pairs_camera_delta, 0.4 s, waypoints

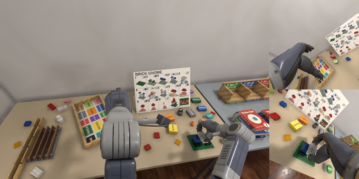R 381 255 729, 0 75 66, -15 -65 74, 43, tips 16 17 124, 24 75 125, 6 75 125, -10 43 56, -22 42 51. L -41 74 481, -6 41 91, 14 91 -40, 96, tips 15 12 123, 21 -106 124, 4 -106 125, -13 -107 122, -28 -104 102. Base. Camera 760, 0 -76 -65

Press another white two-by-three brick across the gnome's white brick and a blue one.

R: position x=+0 y=+3 z=+3 rotation rx=+0.0 ry=+0.0 rz=+0.1 grip=-15 thumb thumb_x=+1 thumb_y=+18 thumb_z=-3 index index_x=-1 index_y=-9 index_z=-2 middle middle_x=+0 middle_y=-9 middle_z=-2 ring ring_x=+0 ring_y=+0 ring_z=+1 little little_x=+0 little_y=+0 little_z=+0 | base forward=+0 left=+0 turn_left=+0.0
